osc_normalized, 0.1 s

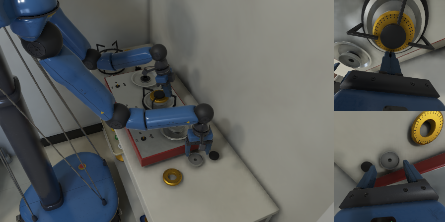R 552 -414 74, 0 0 -100, -97 26 0, 75. L 559 -93 140, 18 -17 -97, 70 71 0, 4. Base. Camera 102 -1039 1007, 32 66 -68, 92 -40 4

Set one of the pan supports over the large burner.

[0.000, 0.000, 0.000, 0.000, 0.000, 0.000, -0.60, 0.000, 0.000, 0.000, 0.000, 0.000, 0.000, 0.65, 0.000, 0.000, 0.000]
